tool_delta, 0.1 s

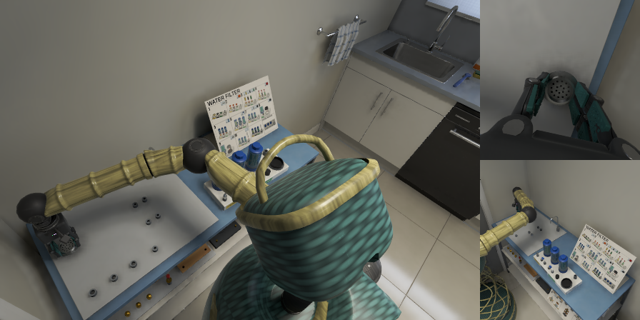R -499 946 412, 0 100 0, -77 0 -64, 48. Camera 986, 8 73 67, 99 -11 0

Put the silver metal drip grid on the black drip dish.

R503484481500500501487
